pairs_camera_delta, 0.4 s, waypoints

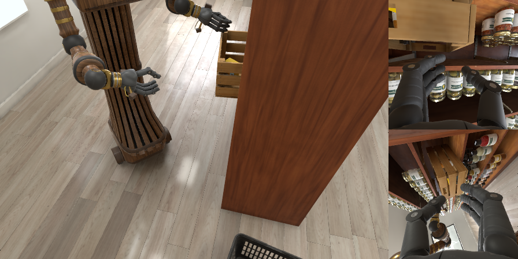R -159 -198 1094, 86 -6 50, -35 65 67, 29, tips 0 -24 145, 23 23 147, 0 22 147, -23 22 147. L 159 -529 1332, 94 25 25, 3 -76 65, 32, tips 0 26 145, 23 -24 146, 0 -23 147, -23 -23 146. Camera 1715, 0 -68 -74

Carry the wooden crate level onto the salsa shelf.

R: position x=+1 y=+0 z=+1 grip=-1 thumb thumb_x=+0 thumb_y=-1 thumb_z=+0 index index_x=+0 index_y=+0 index_z=+0 middle middle_x=+0 middle_y=+0 middle_z=+0 ring ring_x=+0 ring_y=+0 ring_z=+0 | L: position x=-43 y=+20 z=-2 rotation rx=-5.0 ry=+14.1 rz=+0.7 grip=+1 thumb thumb_x=+0 thumb_y=+0 thumb_z=+0 index index_x=+0 index_y=+0 index_z=+0 middle middle_x=+0 middle_y=-1 middle_z=-1 ring ring_x=+0 ring_y=-1 ring_z=+0
